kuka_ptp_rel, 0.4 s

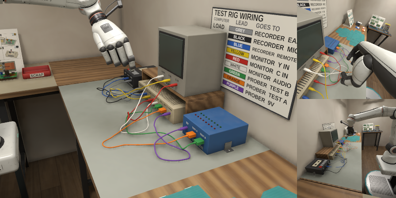R joints -2 3 95 -65 83 86, 634 -116 237, 33 0 -94, -1 -100 0, 37, tips 21 26 165, 22 107 167, 9 62 105, -14 57 94, -30 55 84. Torso joints 404. Base. Camera 299 -1013 519, 39 83 -40, 90 -43 0

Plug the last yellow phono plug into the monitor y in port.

PTP_REL {A1 -0.37, A2 -2.36, A3 0.94, A4 -0.78, A5 2.43, A6 -2.19}
GRIP(37.0)
